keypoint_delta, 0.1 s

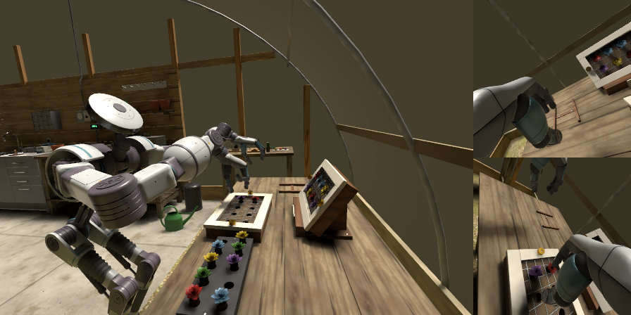R -10 319 985, 8 99 -13, 86 0 51, 37, tips 21 19 154, 21 97 155, 9 54 93. L 97 248 1267, 34 94 -2, -94 34 4, 50, tips 21 -23 154, 33 -93 154, 9 -93 154. Base. Camera 445, -1 18 98, 100 6 0

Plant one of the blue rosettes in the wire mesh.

R487499451500499491507499497t500499500i500501500m500500500 L499500499497501500505498499t500500500i500500500m500499500 B500500500
